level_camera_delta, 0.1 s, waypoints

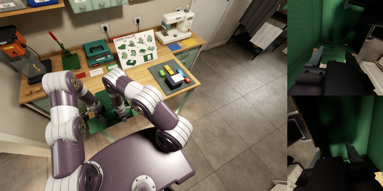R -160 856 342, 1 100 0, -42 0 91, 68. L -306 802 326, 0 100 0, 42 0 -91, 73. Base. Camera 877, 0 84 53, 100 0 0

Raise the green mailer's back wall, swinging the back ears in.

R499457499498500499500 L500505496499501500498 B500499500
